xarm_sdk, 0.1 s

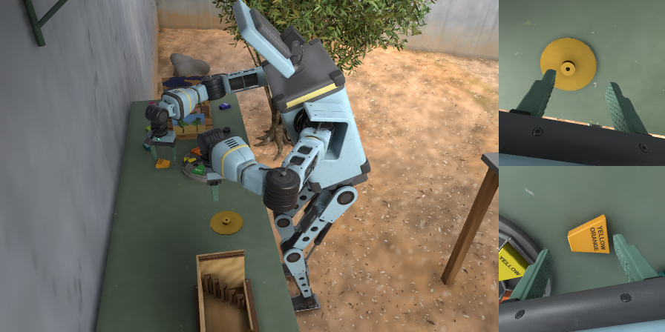R 607 -68 47, -1 -1 -100, 97 -25 -1, 74. L 406 289 142, 1 0 -100, 3 -100 0, 62. Base. Camera 400 1376 1071, -8 -79 -61, -99 11 -1
right.set_servo_cartesian([606.8, -68.0, 46.9, -179.7, 0.6, 75.6])
right.set_gripper_position(572)
left.set_servo_cartesian([405.8, 288.9, 141.7, -179.9, -0.5, 1.7])
left.set_gripper_position(477)
base.move(0.0, 0.0, 0.0)

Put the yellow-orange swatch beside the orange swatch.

right.set_servo_cartesian([609.9, -66.8, 43.3, -179.8, 0.0, 75.4])
left.set_servo_cartesian([405.6, 288.5, 141.9, -179.9, -0.5, 1.7])
base.move(0.1, 0.0, 0.0)
